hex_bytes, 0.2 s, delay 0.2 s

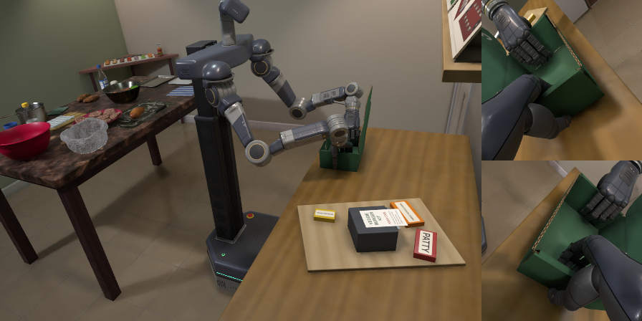R 320 731 1225, -3 100 -5, 43 6 90, 40, tips 15 19 125, 21 74 126, 4 74 126, -12 73 122, -28 75 109. L 414 733 1411, 3 100 -5, 41 3 91, 5, tips 16 -41 123, 21 -61 124, 4 -61 124, -13 -62 121, -28 -63 109. Base. Camera 752, -5 48 87, 99 11 0

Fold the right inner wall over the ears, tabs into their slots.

8007E98037BB7F5808B738008357FA8007F37FE8007EF7F97FF810802800800800800800800800800800FFF800800800800800800800800800800800800800800800800800800
